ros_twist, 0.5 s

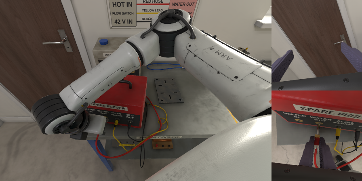R 408 -26 921, 29 -24 -93, -63 -78 0, 13. L 424 291 1395, 98 -13 -15, -17 -93 -31, 128. Base. Head -29 46. Camera 140 -39 1365, 61 -34 -72, -48 -87 0

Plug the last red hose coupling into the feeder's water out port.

right_twist: {linear: {x: 0.012, y: -0.010, z: -0.001}, angular: {x: 0.00, y: 0.00, z: 0.00}}
right_gripper: {position: 0.000}
left_twist: {linear: {x: 0.000, y: 0.000, z: 0.000}, angular: {x: 0.00, y: 0.00, z: 0.00}}
left_gripper: {position: 0.128}
cmd_vel: {linear: {x: 0.000, y: 0.000}, angular: {z: 0.000}}
head: {pan: 0.00, tilt: 0.00}
